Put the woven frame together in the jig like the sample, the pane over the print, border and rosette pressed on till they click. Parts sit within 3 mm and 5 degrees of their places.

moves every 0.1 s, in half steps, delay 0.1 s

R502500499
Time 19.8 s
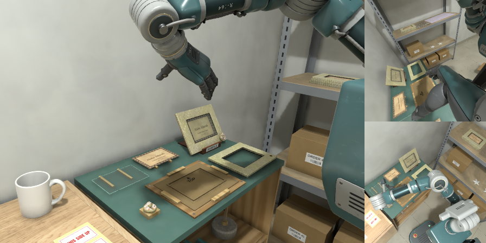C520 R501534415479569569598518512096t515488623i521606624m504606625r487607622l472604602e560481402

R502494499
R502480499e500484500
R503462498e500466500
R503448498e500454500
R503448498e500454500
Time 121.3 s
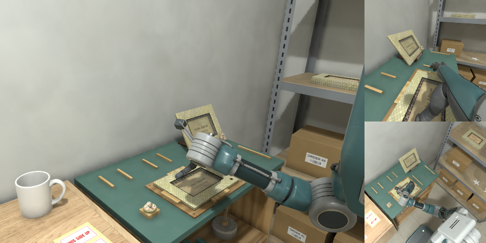C520 R514609447464582544569491572096t515466609i520626611m504619613r487624608l469623585e591596387

Rt501518511i496482510m503438462r502426464l509420490
Rt501512506r504459457l508439460
Rt498506503m501493486
Rm500498494l501497483
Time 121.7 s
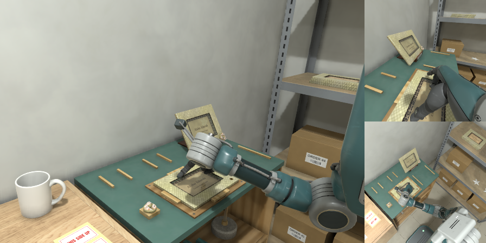C520 R514609447464582544569491572074t517486623i515606623m506545579r489541574l478539571e591596387

Rl501500498
Rr500500498l501500498
hold
Rr500500498
Rr500500498l500500499
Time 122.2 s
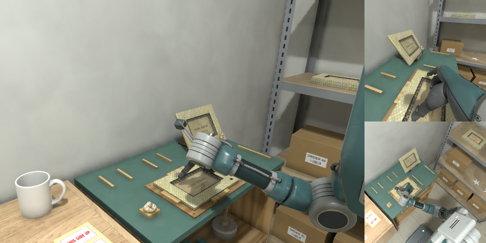C520 R514609447464582544569491572072t515487623i515606623m506543574r490540567l479539561e591596387

Rr500500498l500500499
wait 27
R491496485500496500500t500506502i500490502
R481494469499490503500t500511502i500484502
R468492447498482504500t500514501i500483501
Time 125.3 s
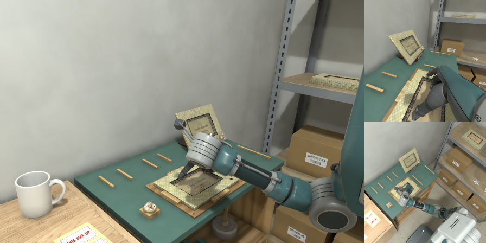C520 R512609445463582543567492574061t515493625i515596625m506543574r490540567l479539560e590597386

R457490430497476507500t500510500i500487500
R449490416497472507500t500508499i500495500e495504480
R446490411497472507500t500510499i500494500e490504480
R444494412496474505500t500502500e485504479
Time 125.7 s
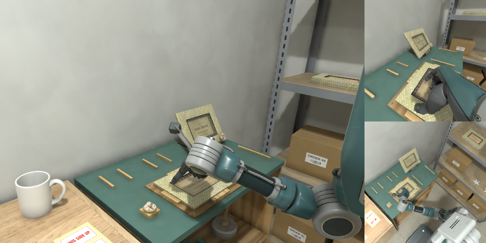C520 R502607429452581534553496585041t515507624i515584625m506543574r490540567l479539560e589598381

R445498414496476505500t500510500i501486499m500500498r500500498l500501498e480502475
R446502416498478504500t500504500i500499500m500501500r500500499l500501500e480502475
R449504421499480505500t500509500i500494500m500500499l500500499e480500475
R457506433498484504500t499500500i499505500m500500501r500500501l500500501e482500478
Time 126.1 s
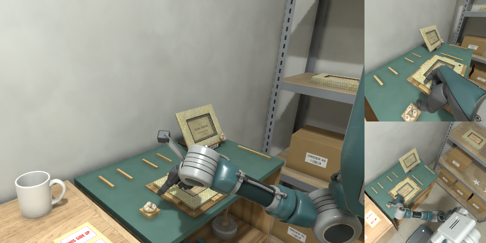C520 R491607412446580524539499592031t515515624i515576625m506544574r490540566l478539559e585598376

R470508451499490503500t500499500
R483514473498494501500i500505500
R494518487
R500514496
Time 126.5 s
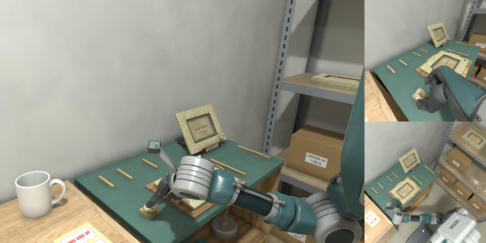C520 R486610405443580521535500594033t515514624i515580625m506544574r490540566l478539560e584598373

hold
hold
hold
R496508500
R492516502503500501500
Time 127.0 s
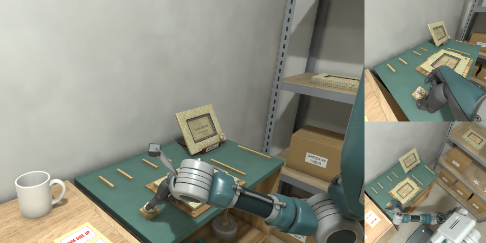C520 R486611405443580520535501594033t515514624i515580625m506544574r490540566l478539560e584598373

R489522505
R490522504
R490520504
R493514500
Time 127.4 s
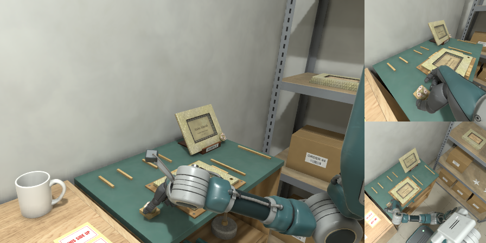C520 R484615406443580521535500594033t515514624i515580625m506544574r490540566l478539560e584598373

R496508498
hold
hold
Rt500504500i500497500
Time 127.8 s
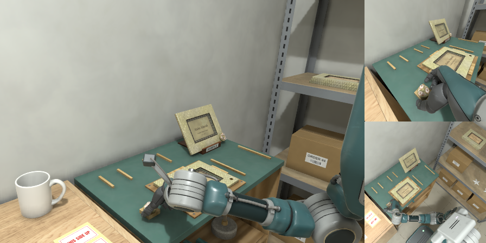C520 R483617407443579521535500594033t515514624i515580625m506544574r490540566l478539560e584598373

Rt500509500i500492500
Rt500512500i500488500
Rt500511500i500489500
Rt500503500i500497500r500500499l501500499
Rt501506498i501494498m500500497r500500497l501500498
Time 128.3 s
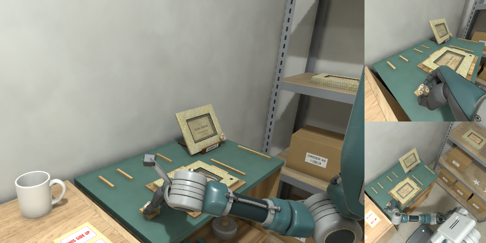C520 R483617406443579521535500594018t515524625i515570626m506544574r490540566l478539560e584598373

Rt500510497i501490497l501500497
Rm500500497r500500497
Rt500510498i501490498m500500497r500500497l501500498
Rm500500497r500500497l501500498
Rm500500497r500500497l500500498
Rm500500497r500500497l500500498
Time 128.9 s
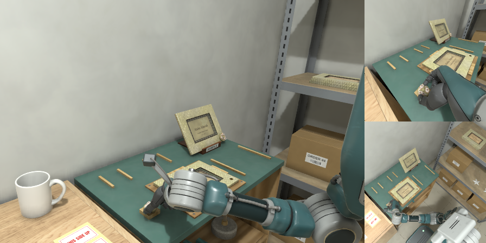C520 R483617407443579521535500594015t515526624i516568625m506544568r490540561l479540555e584598373

R500494500
R502482499m500500497r500501497l500501498
R513470506e506500513
R532464518
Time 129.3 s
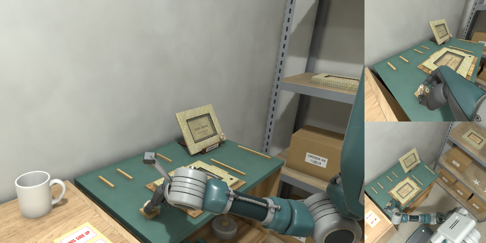C520 R484615407443580521535500594015t515526624i516568625m506544565r490540558l478540553e583598373

R554470535t501507499i501494499m500501498r500501499l500501499
R576482547t501504500i500497500m500501499r500502500e568500543
R590490555m500500501l500500501e588496552
R595494559t500504499m500500502r500501502e595492548
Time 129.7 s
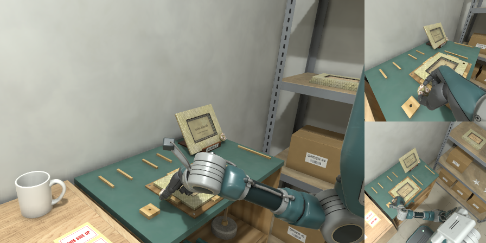C520 R498609416443579521535500594016t515525625i515569625m506545564r490542557l478541552e596598381

R595496559m500500502e597490537
R595496559e600484533
R595496559e600476530
R595496559e602468529
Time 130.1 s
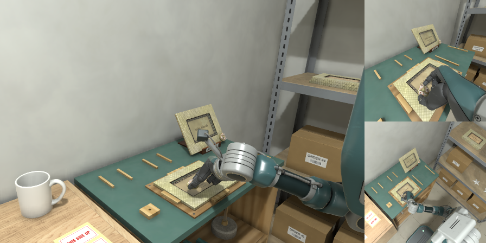C520 R517609429443579521535500594016t515525624i515569625m506544566r490542559l478541553e616595388

R594496557e602460529
R592494559
R583498552
R571506543
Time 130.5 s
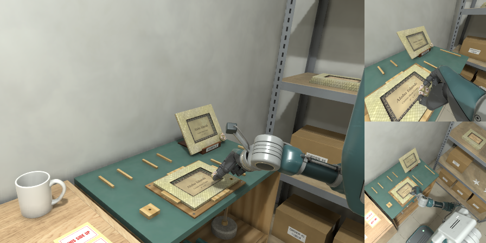C520 R536608441443579521535500594016t515525624i515569625m506544566r490542559l478541553e636586393

R555512532502500499500
R542514526e548468510
R527512517e531476509
R513506506500500500500e516488504
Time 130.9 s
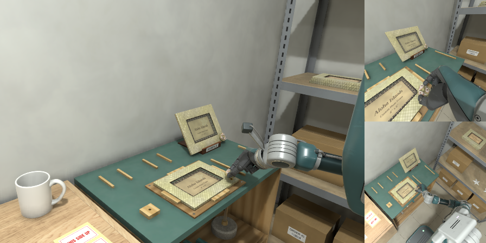C520 R545611447443579522535499594016t515525624i515569625m506544566r490542559l478541553e645580395

hold
hold
hold
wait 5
R498506501
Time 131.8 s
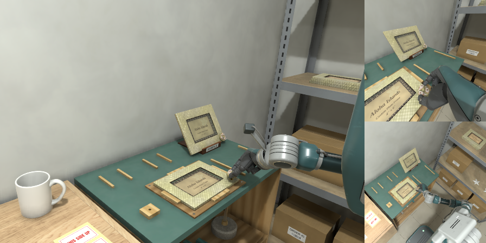C520 R546611447443579522535499594016t515525624i515569625m506544566r490542559l478541553e646580395

R499514503500502500500
R499516503
R500512500
R501510497
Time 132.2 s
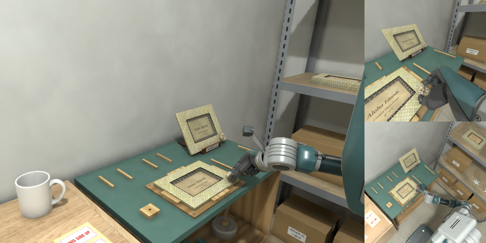C520 R546614448443579522535499594016t515525624i515569625m506544566r490542559l478541553e645581394

R501508497
hold
hold
R499510498t501505499i501493498
R499516498t501507499i501492498r500500499
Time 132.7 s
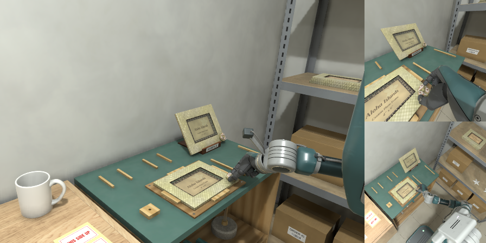C520 R546615448443579522535499594016t515525624i515569625m506544566r490542559l478541553e645581393

R501520497t500508498i501492498m500500499r500500498l501501499
R498522497t499506499i500494499r500500499l501500499
R498522497m500499500l501500500
Rm500500501r500500501l500499501
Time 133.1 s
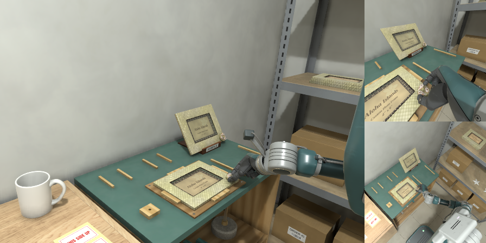C520 R546616448442578523535499594016t517526624i516569625m506544565r490542557l479541552e645581392

Rm500500502r500499502
Rt498506499l500500501
hold
R496516498
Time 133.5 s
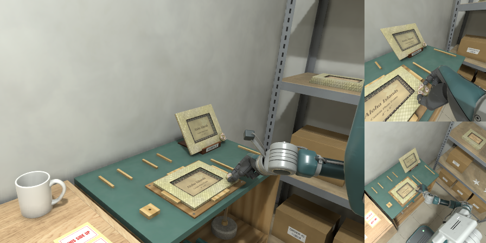C520 R546616448442578523535499594016t518526624i516569625m506544567r490541559l478540553e645581392

R496508498
R496500498
R498492497e501494509
R498490497t499506499
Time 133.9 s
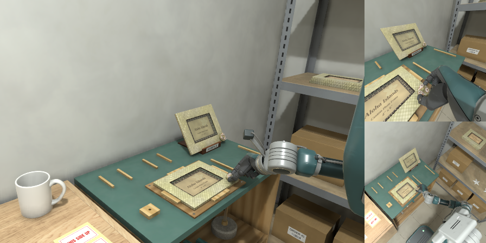C520 R546615448443579522535499594016t516526624i515569625m506544567r490541559l478541554e645581393

R499490498t500507499
Rt501509498i501491498m500500499r499501499
Rt501506499i501494499m500500498l500500499
Rt501504499i501495499m500500499
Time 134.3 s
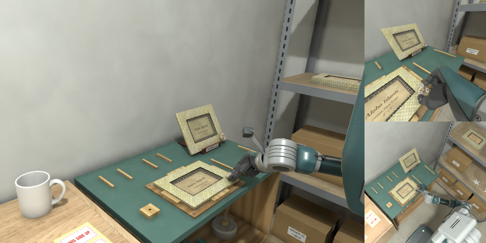C520 R546614448443579522535500594015t516526624i515568625m507544566r490542559l478541554e645581394

R499498498l501500500
Rm500500501
Rr500500501
R499504498
R499510498t500504499i500496499
R501510497t500501500i500499500
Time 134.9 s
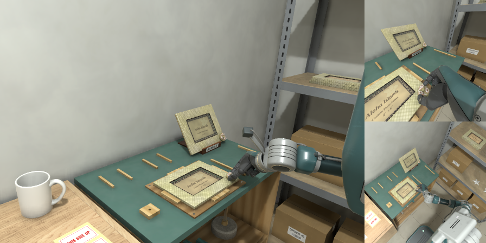C520 R546615448443579522535499594016t516525624i515569625m507544566r490542559l479541553e645581394

Rt500499500i500501500r500500499
Rt500499500i500502500
Rt500498500i500502500
Rt500497500i500503500
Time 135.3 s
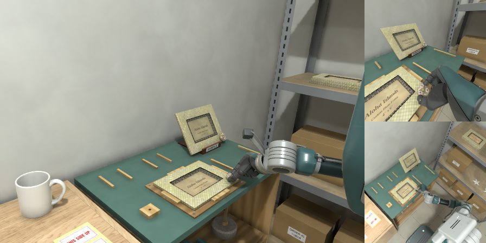C520 R546615448443579522535499594018t516524624i515570625m507544566r490542559l479541553e645581393

Rt499494500i500506500m500500501r500500501l500500501
Rt499492500m500499504r500500502
Rt498491500m500499505r500501503l500499502
Rt498492500m500500505r500500502
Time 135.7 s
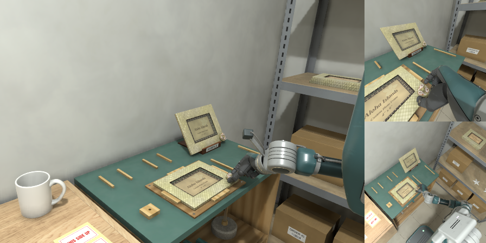C520 R546616448443579522535499594026t517519624i515576625m507543569r490542560l478541554e645581393

R498498497t497493500i500502500m500500504r500500502l500500502
R500488496t497488500i500507500r500500502l500500502
R504478495t497485499i500510500r500500502
R503468498t499492500l500500502
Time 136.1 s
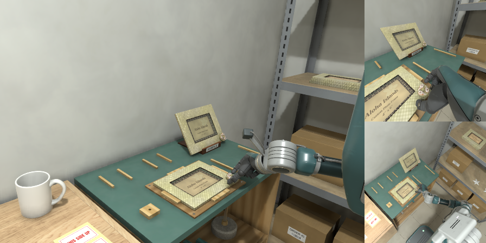C520 R546614448443579522535500594039t514508624i515581625m507543574r490542563l478540557e646581394

R496462498t501500500r500499501
R479454501t501504501r500499501l501500501e480502524
R460446503t501504500e460510531
R449444505r500499501l501499501e444516534
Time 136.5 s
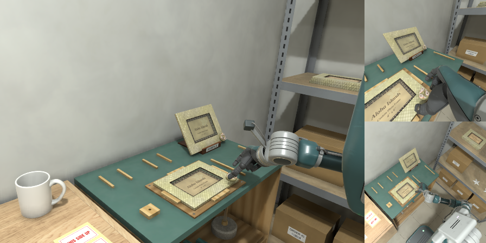C520 R544606448443579522535499594045t514505624i515587625m507543574r490541564l478540558e642581398

R448446506e439516530
R458458504r500499501
R472470503
R487484498
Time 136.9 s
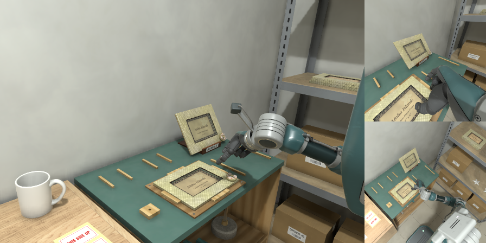C520 R534597449443579522535500594043t515507624i515587625m507543574r490540566l479539559e631584402

hold
hold
hold
R499498498
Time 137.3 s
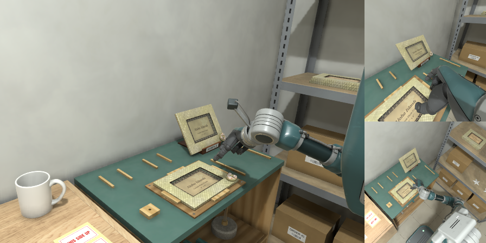C520 R533595449443579522535500594043t515507624i515587625m507543574r490540566l479539559e630584403

hold
hold
hold
hold
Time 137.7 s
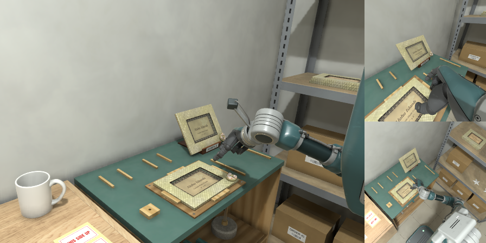C520 R533595450443579522535500594043t515507624i515587625m507543574r490540566l479539559e630584403

hold
hold
hold
hold
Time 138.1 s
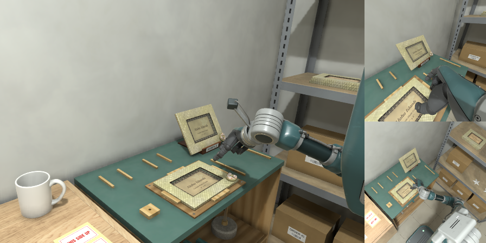C520 R533595450443579522535500594043t515507624i515587625m507543574r490540566l479539559e630584403

done
